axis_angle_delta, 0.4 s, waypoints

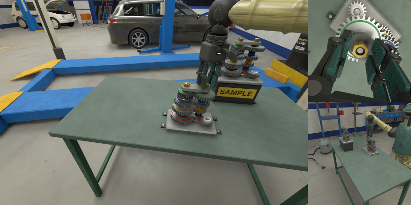R 587 -323 233, 0 0 -100, -6 100 0, 33. Base. Head -11 35. Camera 136 -18 482, 80 -16 -58, -20 -98 0

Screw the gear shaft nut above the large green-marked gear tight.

position: 0.0 0.0 0.0; rotation: 0.00 0.00 1.00 49.2
base: 0.0 0.0 0.0
